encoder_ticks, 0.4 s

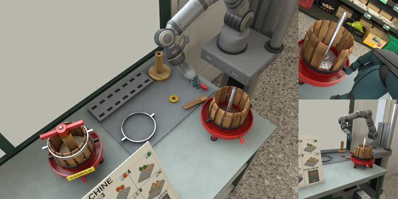R joints 1 23 -4 90 41 80 -89, 455 82 204, -26 6 -96, 23 97 0, 29, tips 13 10 105, 13 68 105, 5 37 62. Torso joints 576. Base. Camera 1014 494 1024, -37 -46 -80, -73 69 -6
2062,2315,1998,3071,2518,2955,1030,29,13,10,105,13,68,105,5,37,62,576,0,0,2048

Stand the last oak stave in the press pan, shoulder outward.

2129,2347,2003,3269,2573,2739,773,26,13,11,105,13,65,105,5,37,62,576,0,0,2048
